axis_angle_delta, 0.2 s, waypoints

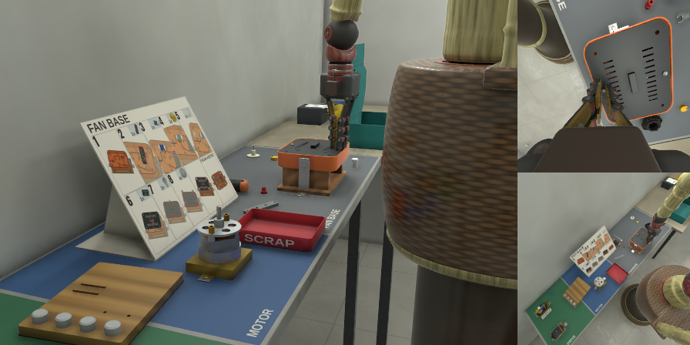R 418 -277 118, -1 0 -100, 100 -8 -1, 7. Base. Camera -88 995 414, 49 -83 -27, -86 -51 0

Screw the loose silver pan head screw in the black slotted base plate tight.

position: 0.3 0.0 -0.1; rotation: -0.02 -0.01 -1.00 20.4; gripper: 0.0
